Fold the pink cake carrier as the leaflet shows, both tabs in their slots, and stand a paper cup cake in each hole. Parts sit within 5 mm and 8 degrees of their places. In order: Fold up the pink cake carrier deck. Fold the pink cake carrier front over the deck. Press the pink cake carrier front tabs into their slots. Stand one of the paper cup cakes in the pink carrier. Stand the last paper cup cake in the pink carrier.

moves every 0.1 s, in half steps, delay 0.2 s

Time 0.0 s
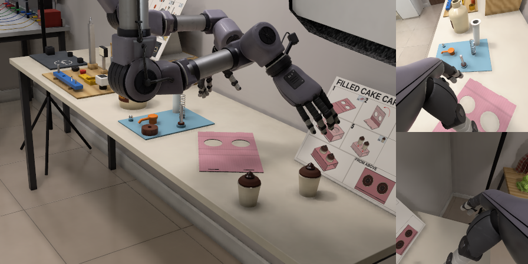C523 R578624560539586533554508416096t515488623i526605624m505606625r484606622l460602603e472596530 L528651688539592512582472450096t515512623i526395624m505394625r484394622l460398603e455583641

hold
Lt505497501i500496499m500499500
Lt529479502i502484492m500489498r500496499l500499500
Lt553446491i503470481m500475493r498483493l499494496
Lt550418470i504464472m500462484r497475488l498490493
Lt528425464i503474478m500466481r496467477l496482485
Lt502449472m500477482r498479483l496483484
Li501494492m500487486r498485485
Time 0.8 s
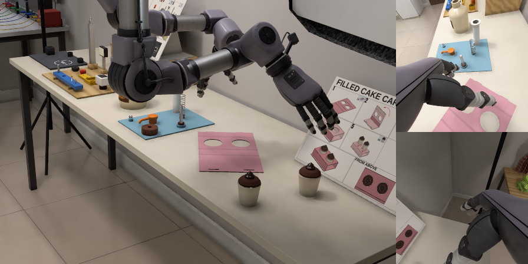C523 R578624560539586533554508416096t515488623i526605624m505606625r484606622l460602603e472596530 L528651688539592512582472450071t575449608i529363605m505361615r482373613l459392599e455583641

Lt495491495r499493492l499495494
Lt497496497l499497495
hold
Rm500498500
Rm500481499r501490501l500498501
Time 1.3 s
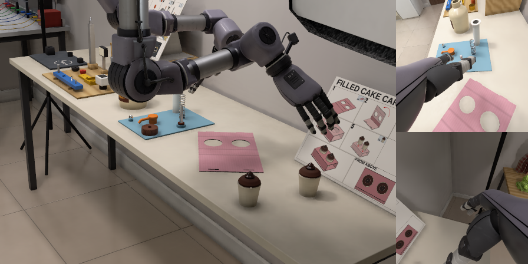C523 R578624560539586533554508416096t515488623i526605624m505606625r484606622l460602603e472596530 L527651688539592512582472450049t569413587i531354593m505343597r480352594l456377585e455583641

Rm500456485r504458494l505476507
Rm500444462r505437467l511447495
Ri500499500m500458456r504448447l512439467
Rm500481468r501476456l507460453
Rr500496478l502489465
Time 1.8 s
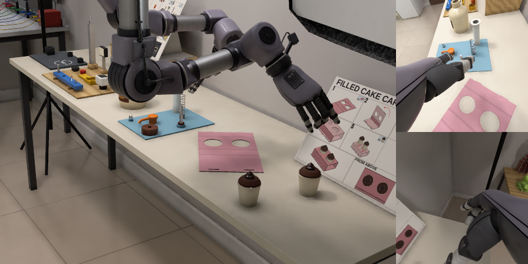C523 R578624560539586533554508416076t515488623i526605624m505553600r488551604l469562606e472596530 L528651688539592512582472450049t569413586i531354593m505343597r480352594l456377585e455583641

Ri500501500m500499494r500499493l499502484
Ri500499501m500500495r500500495l500501494
R499502503499494503500t500503501i499492501 L490506507506500500500
R497506505498488507500t500507501i499488501 L473514521517498501500
R495514510495476512500t500510501i499488500 L447526540532498502500
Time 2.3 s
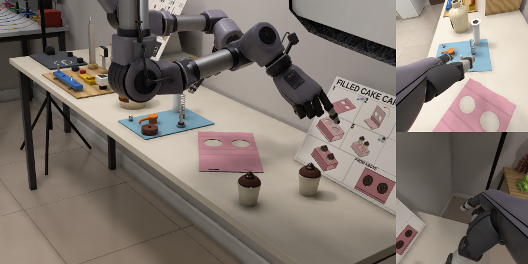C523 R578624560539586533554508416071t515488623i526604625m505543575r489539567l473538561e472596530 L527651688539591512582472450049t569413586i531354593m505343597r480352594l456377585e454584641

R492518515491464518500t500511501i499489496 L424532557547498502500
R489520518490456520500t500510498i499490491 L403532566558504503500
R486520521490452522500t500511493i499490487 L389524568564512505500
R484520522491448519500t500511489i499491488 L385514561568520508500
R484518522491448518500t500510486i499490493 L388502550568528510500
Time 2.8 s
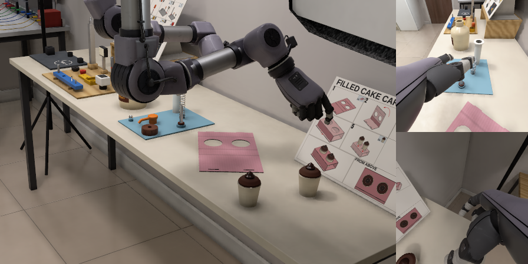C523 R575629564517592535575511435045t515503624i524583620m505543574r489540566l473537560e476596527 L510658703537582544582494443049t569413586i531354593m505343597r480352594l456377585e439592634

R486516521492448515500t500510490i500496497 L398492534565538513500
R486516521492448515500t500509494i500497499 L409488518558546518500
R484516522492446513500t500504498i500498499 L421486502551552522500
R482514522493446513500t500503500i500498500 L433486487543556524500
R482514522495446510500t500502500i500498500l500500499 L442488476538556528500
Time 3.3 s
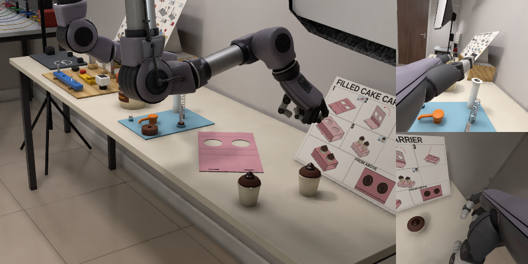C523 R570634569487595528594520474024t515519609i523574610m505543574r489540566l473537560e480596525 L484656713548555568557539428049t569413586i531354593m505343597r480352594l456377585e415596624

R483514520496448508500t501507499i500494498m500500498r500500498l500500498 L449490466532556530500
R486514521498446507500t500500499i500499500m500500501r500501500l500501500 L457492457527556533500
R483514520498446507500t500499500i500501500m500500501r500500501l500500501 L462494451523556535500
R485514519497444505500i500503501m500500501r500500501l500500501 L469494447523552535500
R483514520499446504500 L472494444523550535500
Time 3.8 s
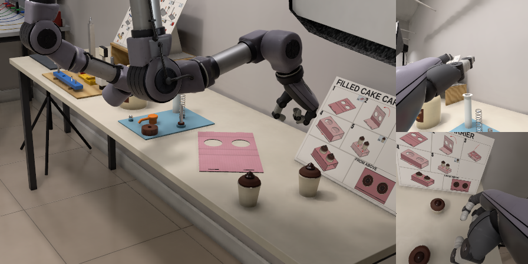C523 R564638575468594511593528524020t516522608i523570609m505543574r489540566l473538559e485595525 L470653703566554552498570429049t569413586i531354593m505343597r480352594l456377585e393594618

R485514519501446502500 L476492438523550535500
R484516517503446501500 L482490435525548532500
R484516517504446501500 L491488430526548530500
R486516517504446499500 L498486425525550528500
R486516517504448499500 L505484421526552523500
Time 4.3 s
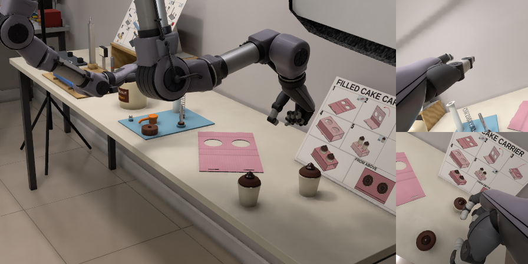C523 R560641579465593496572530562021t516521608i523571609m505544574r489540566l473537560e489595527 L465652688566565537453575453049t569413586i531354593m505343597r480352594l456377585e379589613

R486516517506448498500 L510484417524554518500
R488516514507448496500 L513488414522556516500
R488518516509450495500 L514492410520560517500
R486518517509450495500 L515496407520564517500
R488518516509450495500 L513502408517566516500
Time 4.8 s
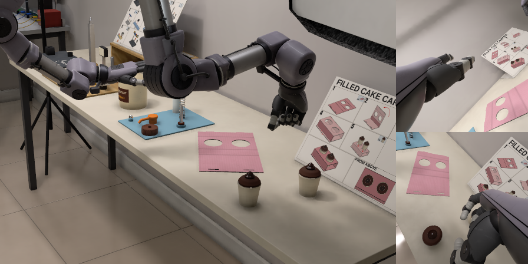C523 R556646582472595485535525590021t516521608i523571609m505544574r489540566l473537560e492595531 L467649666566572522426568500049t569413586i531354593m505343597r480352594l456377585e370585613

R488518516511448495500 L511508407516566518500
R488520516513448494500 L507514408515568522500
R488520516513450494500 L502520411512566526500
R488520516512450492500 L497528417511564530500
R488518516514450491500 L491532425511558534500
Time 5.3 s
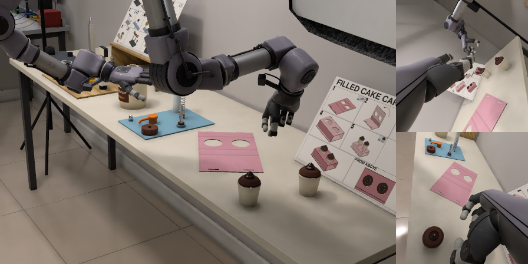C523 R553651587484597484492515599021t516521608i523571609m505544574r489540566l473537560e495594536 L469651641558582499431550552049t569413586i531354593m505343597r480352594l456377585e370586618

R488520514517452493500 L485534431512552538500
R488520516517452493500 L479534440512544544500
R488518516517454493500 L477532453512536546500
R490514516515460493500 L476526470511528543500
R494510508511472495500 L481516481511518534500
